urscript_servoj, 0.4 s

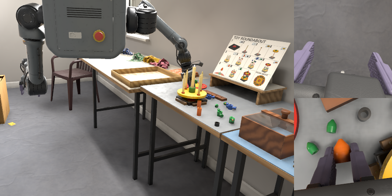R joints 100 -1 129 104 32 -6 70, 388 -582 843, 7 -34 -94, -98 -19 0, 27. L joints 7 4 23 93 4 -87 -28, 479 454 754, 21 11 -97, 1 -99 -11, 94. Torso joints 410. Base. Camera -1173 -177 1300, 94 -7 -32, -6 -100 4
servoj([1.7458, -0.0172, 2.2458, 1.8070, 0.5501, -0.0980, 1.2207]) # right
rq_move(182) # right
servoj([0.1141, 0.0656, 0.4081, 1.6273, 0.0757, -1.5165, -0.4873]) # left
rq_move(0) # left
set_torso([0.410])
set_base([0.000, 0.000, 0.0000])

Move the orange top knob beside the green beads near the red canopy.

servoj([1.7013, -0.1221, 2.2427, 1.8277, 0.5645, -0.1198, 1.3219]) # right
rq_move(255) # right
servoj([0.1144, 0.0642, 0.4094, 1.6287, 0.0752, -1.5175, -0.4882]) # left
set_base([0.000, 0.000, -0.0001])
